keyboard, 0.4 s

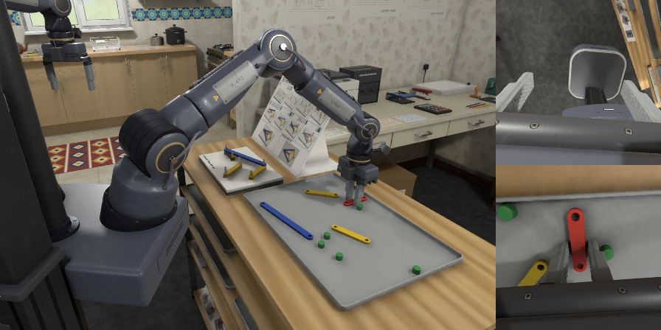R 297 517 855, 0 100 0, 44 0 -90, 23. L -533 209 1032, 0 100 0, 99 0 -14, 110. Base. Camera 536, -1 42 91, 100 2 0

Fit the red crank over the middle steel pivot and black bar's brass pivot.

R> x23
